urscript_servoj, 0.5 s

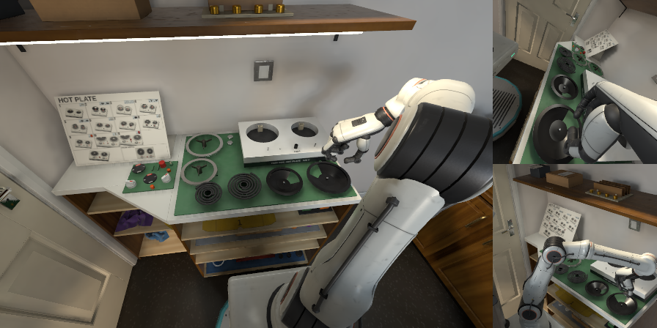R joints 44 18 90 -2 107 -153, 479 -260 126, -1 -4 -100, 36 93 -4, 10, tips 24 42 155, 25 86 157, 9 62 105, -14 57 94, -30 55 85. Torso joints 443. Base. Head -7 46. Camera 21 145 631, 69 -8 -72, -12 -99 0
servoj([0.7703, 0.3099, 1.5654, -0.0402, 1.8625, -2.6663])
rq_move(236)
set_thumb([0.024, 0.042, 0.155])
set_index([0.025, 0.086, 0.157])
set_middle([0.009, 0.062, 0.105])
set_ring([-0.014, 0.057, 0.094])
set_little([-0.030, 0.055, 0.085])
set_torso([0.443])
set_base([0.000, 0.000, 0.0000])
set_head([-0.1198, 0.8001])

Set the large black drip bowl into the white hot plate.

servoj([0.7422, 0.4094, 1.5994, -0.0126, 1.7518, -2.7418])
rq_move(252)
set_thumb([0.024, 0.047, 0.154])
set_index([0.026, 0.082, 0.156])
set_ring([-0.014, 0.057, 0.093])
set_little([-0.030, 0.055, 0.084])
